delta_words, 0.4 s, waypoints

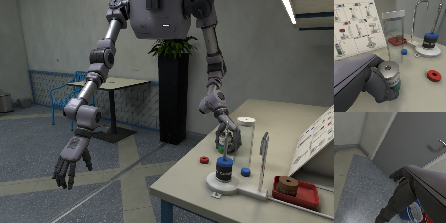R -314 440 688, 0 100 0, -33 0 -94, 96, tips 15 -12 123, 26 105 124, 5 106 125, -16 106 122, -40 102 103. L 234 387 811, -30 88 -36, -77 0 64, 39, tips 15 -19 124, 23 -72 125, 5 -74 125, -11 -40 60, -27 -38 54. Base. Camera 1226, 0 28 96, 100 0 0

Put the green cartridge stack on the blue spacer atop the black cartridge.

R right 0 L left 3 up 48 near 1 close 15t502478495i499511498m500511497r500499498l500499498 B500500500
